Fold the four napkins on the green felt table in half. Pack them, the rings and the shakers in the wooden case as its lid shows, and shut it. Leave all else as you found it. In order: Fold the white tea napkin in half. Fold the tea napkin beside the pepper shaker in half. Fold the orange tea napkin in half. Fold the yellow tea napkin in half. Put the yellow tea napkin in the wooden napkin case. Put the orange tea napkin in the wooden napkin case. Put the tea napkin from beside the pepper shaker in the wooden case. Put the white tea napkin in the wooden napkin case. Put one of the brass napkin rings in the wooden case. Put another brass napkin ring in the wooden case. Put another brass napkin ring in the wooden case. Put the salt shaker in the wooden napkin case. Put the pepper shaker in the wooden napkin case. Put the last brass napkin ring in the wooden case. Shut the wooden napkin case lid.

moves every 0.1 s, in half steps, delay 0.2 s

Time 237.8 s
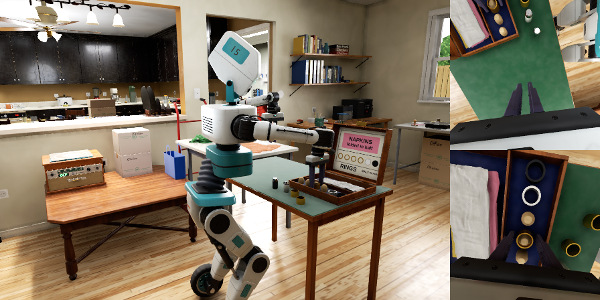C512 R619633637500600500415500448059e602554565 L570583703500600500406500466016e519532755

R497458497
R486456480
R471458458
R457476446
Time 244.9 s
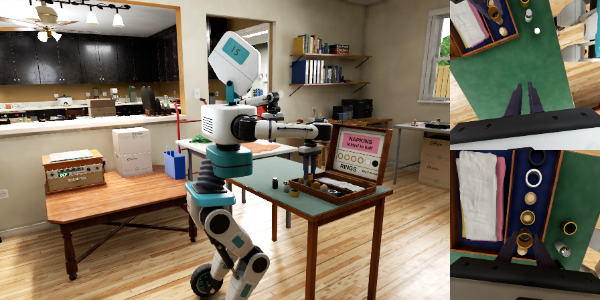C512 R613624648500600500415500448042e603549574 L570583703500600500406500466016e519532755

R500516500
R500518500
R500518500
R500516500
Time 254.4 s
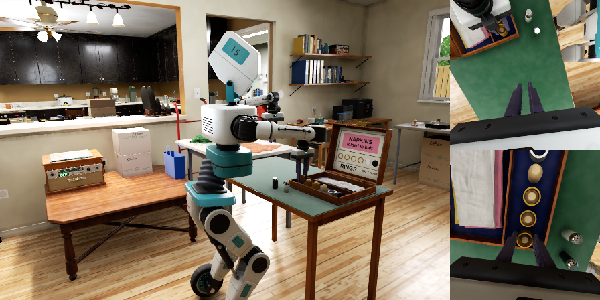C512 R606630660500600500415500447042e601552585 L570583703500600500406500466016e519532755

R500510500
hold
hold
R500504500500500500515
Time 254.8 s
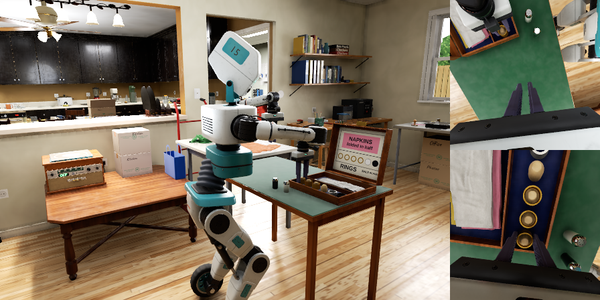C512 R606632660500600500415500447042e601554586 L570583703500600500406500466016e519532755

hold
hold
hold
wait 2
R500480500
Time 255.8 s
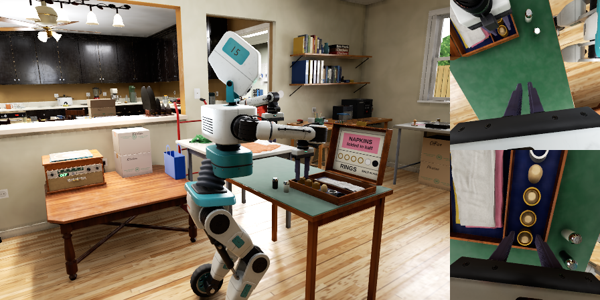C512 R606628660500600500415500447057e601552585 L570583703500600500406500466016e519532755

R464458469e505474464
R452474461e504482462
R447492458
R447500456
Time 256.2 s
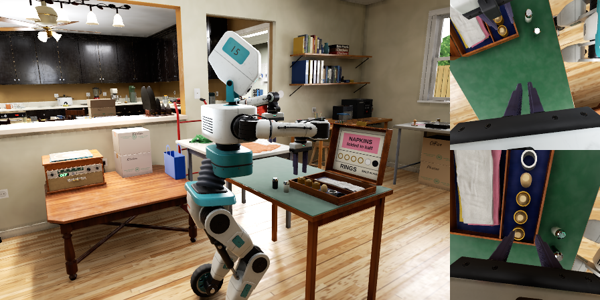C512 R599618654501600500415501447057e603546579 L570583703500600500406500466016e519532755

R447498458
R447500456
R449504458
R456516464
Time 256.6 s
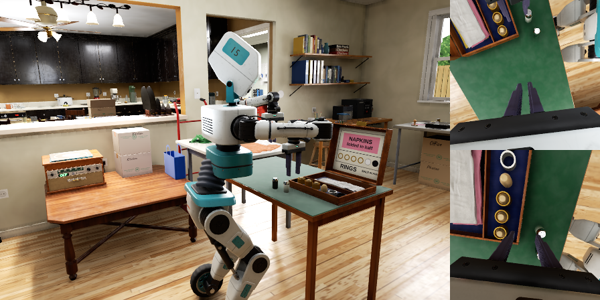C512 R589618645501600500415501447057e603546573 L570583703500600500406500466016e519533755

R466530473
R482532486
R494528496
R500526500
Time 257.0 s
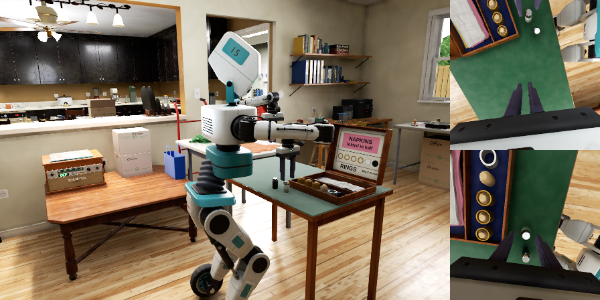C512 R580623638500600500415500448057e602549567 L570583703500600500406500466016e519533755

R500526500
R500526500
R500526500
R500526500
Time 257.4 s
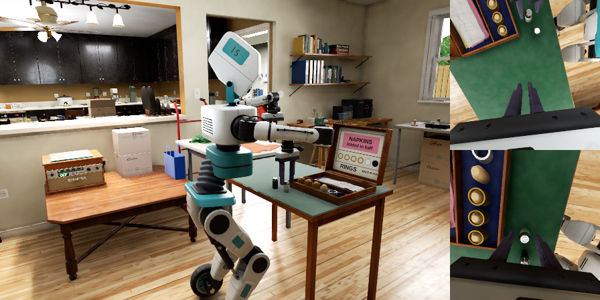C512 R580628638500600500415500448057e602552567 L570583703500600500406500466016e519533755

R500524500
R500514500
R500504500
hold
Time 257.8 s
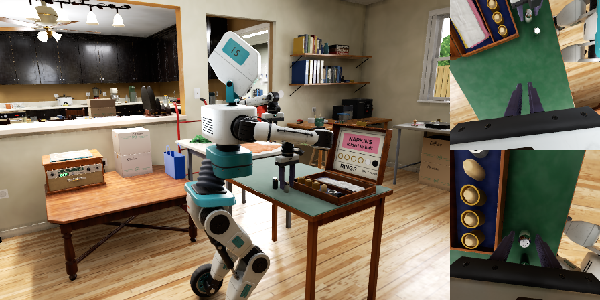C512 R580634638500600500415500447057e602555567 L570583703500600500406500466016e519533755

R500500500
R500500500500500500497
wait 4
R500500500500500500497
hold
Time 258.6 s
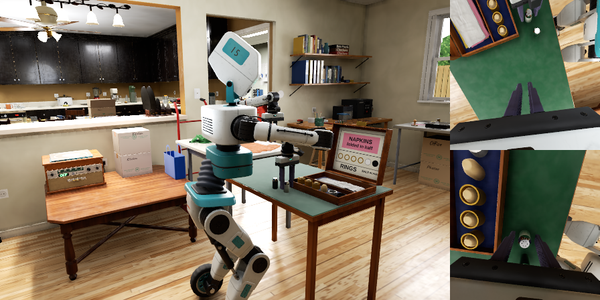C512 R580634638500600500415500447054e602555567 L570583703500600500406500466016e519533755

R500500500500500500497
hold
R500500500500500500497
hold
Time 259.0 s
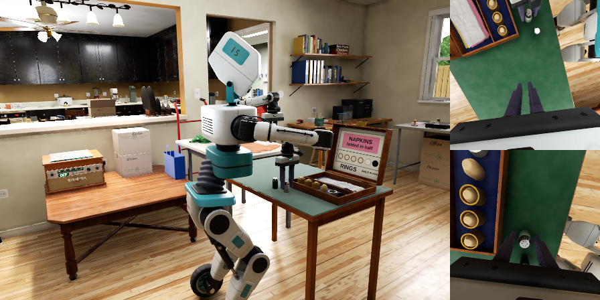C512 R580634638500600500415500447048e602555567 L570583703500600500406500466016e519533755

R500500500500500500497
hold
R500500500500500500497
hold
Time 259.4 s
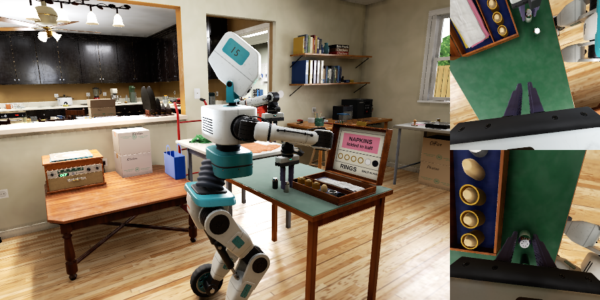C512 R580634638500600500415500447042e602555567 L570583703500600500406500466016e519533755

R500500500500500500497
hold
R500500500500500500497
hold
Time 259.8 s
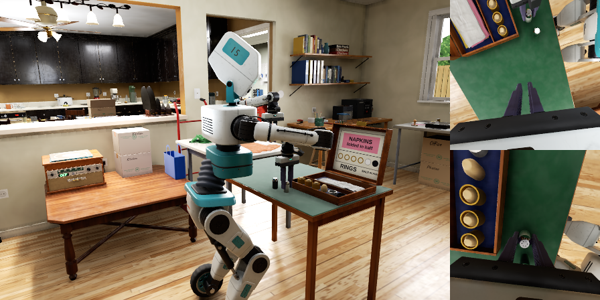C512 R580634638500600500415500447036e602555567 L570583703500600500406500466016e519533755

R500500500500500500497
hold
R500500500500500500497
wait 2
R500488500e502484499
R500474500e502480499
R500470500e502482499
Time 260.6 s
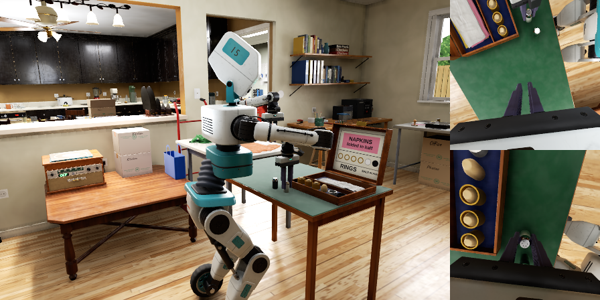C512 R580634638500600500415500447032e602555567 L570583703500600500406500466016e519533755

R502470499
R512468491
R522466481
R528466474
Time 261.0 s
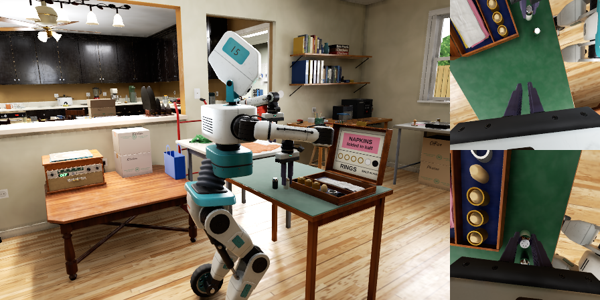C512 R580628638500600500415500447032e602551567 L570583703500600500406500466016e519532755

R530468471
R542478464
R554488456
R560492451
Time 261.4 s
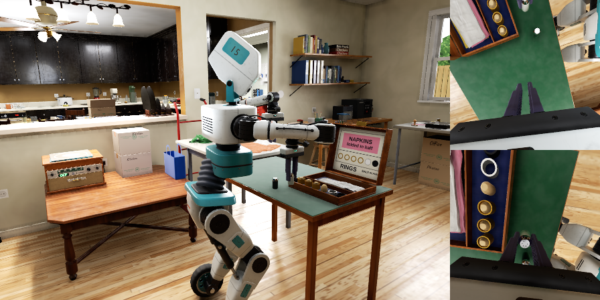C512 R586621633500600500415500447032e601547560 L570583703500600500406500466016e519532755

R560494451
R558494452
R558492452
R561492453
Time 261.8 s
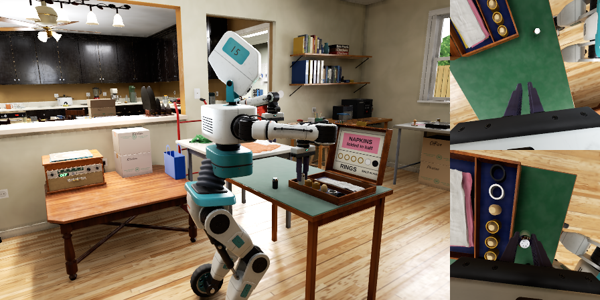C512 R598618623500600500415500447032e598546548 L570583703500600500406500466016e519532755

R560494455e486492469
R556498474e495490487
R553502492
R553502503
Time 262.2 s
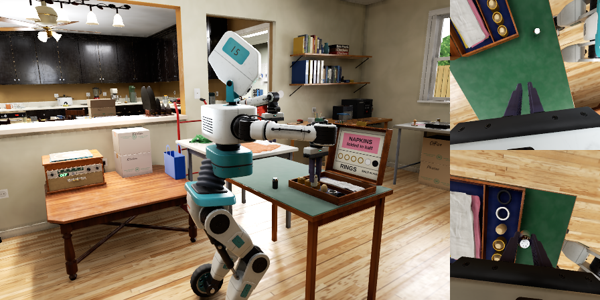C512 R611617612500600500415500447032e595545539 L570583703500600500406500466016e519532755

R553502503
R552502501
R550504502
R538510504
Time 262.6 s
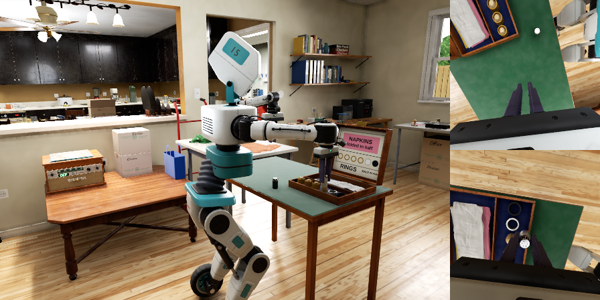C512 R623617612499600500415499447032e596545542 L570583703500600500406500466016e519533755

R524516508
R518518508
R516516507
R510510503
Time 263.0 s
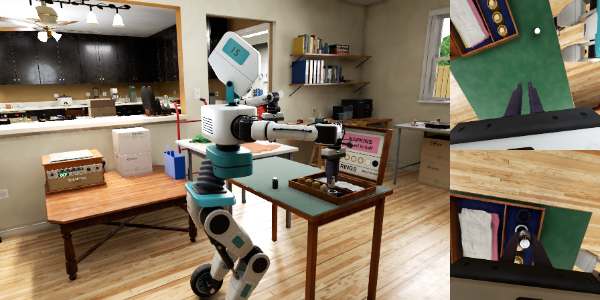C512 R632619613500600500415499447032e598546546 L570583703500600500406500466016e519533755

hold
hold
hold
R501504502
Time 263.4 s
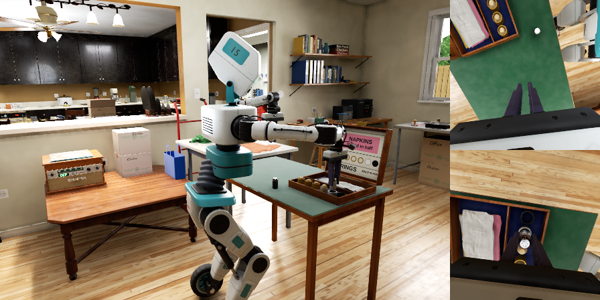C512 R634622613500600500415500447032e598547548 L570583703500600500406500466016e519533755

R499510503
R499514503
R498514501
R500514500
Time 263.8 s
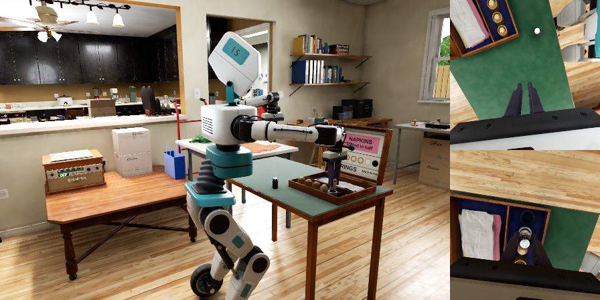C512 R634623614500600500415500447032e598547548 L570583703500600500406500466016e519533755

R500514500
R500512500
R500512500
R500514500
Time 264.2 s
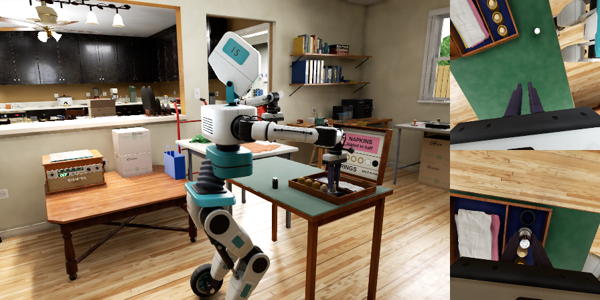C512 R634626614500600500415500447032e598549548 L570583703500600500406500466016e519533755

R500514500
hold
hold
hold
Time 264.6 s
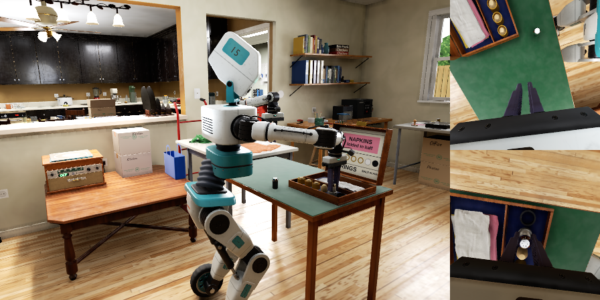C512 R634629614500600500415500447032e598550549 L570583703500600500406500466016e519533755

R500500500500500500523
hold
hold
hold
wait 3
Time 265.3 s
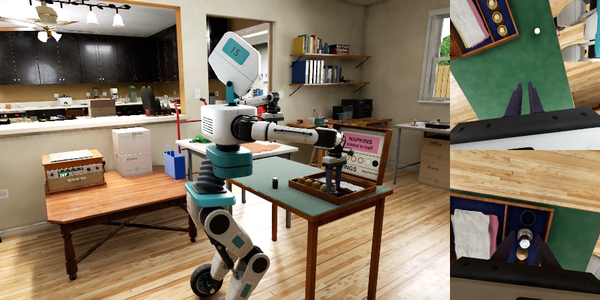C512 R634629614500600500415500447055e598550549 L570583703500600500406500466016e519533755

hold
R500478500e498484494
R500456500e500472496
R500446500
R496450500
R481454501
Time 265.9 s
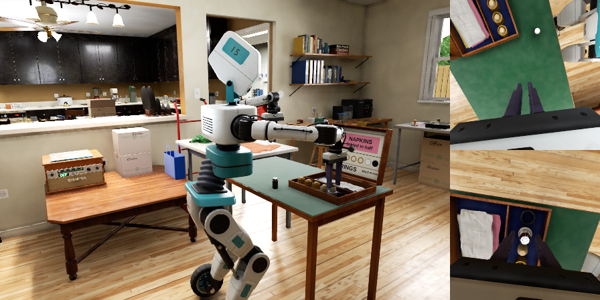C512 R634623614500600500415500447055e598547548 L570584703500600500406500466016e519532755

R460466507
R441482519
R430496529
R426500535
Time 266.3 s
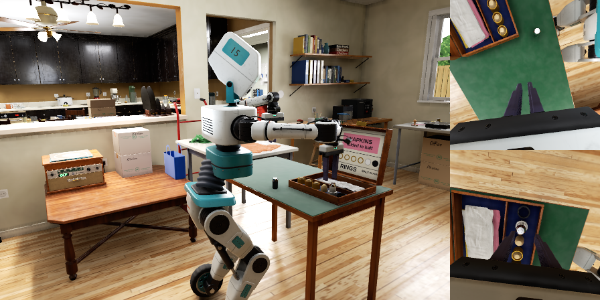C512 R627614615500600500415500447055e598544546 L570583703500600500406500466016e519533755

R426500535
R426500535
R426502535
R426502535
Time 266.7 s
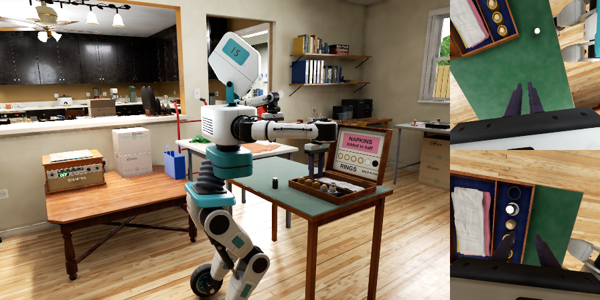C512 R611614622501600500415500447055e598544548 L570583703500600500406500466016e519533755

R426500537e511494534
R434504541
R440508545
R443510546
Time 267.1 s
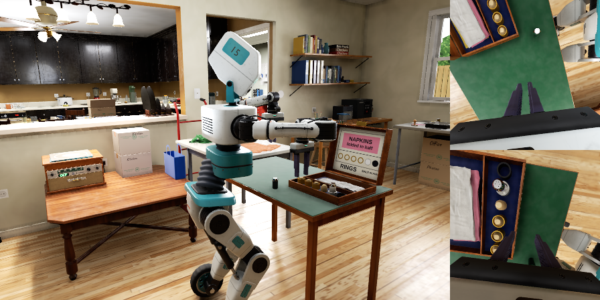C512 R595614630501600500415500447055e600543555 L570583703500600500406500466016e519533755

R445506545
R445506545
R445508545
R445508545
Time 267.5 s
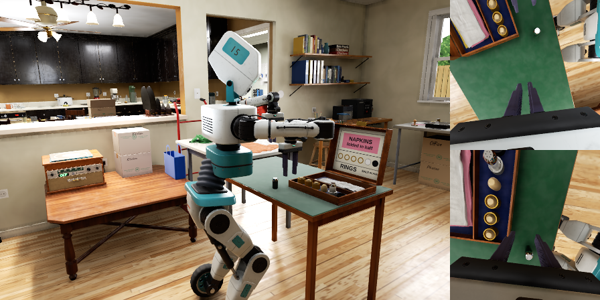C512 R582616640500600499415500447055e602545567 L570583703500600500406500466016e519532755

R446510544
R462514534e497502546
R478518521e496504529
R484518515
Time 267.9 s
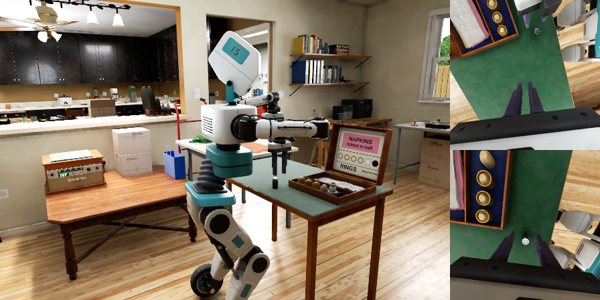C512 R570618650500600499415500447055e602547581 L570583703500600500406500466016e519532755

R486520514
R493522509
R497526503
R500526500
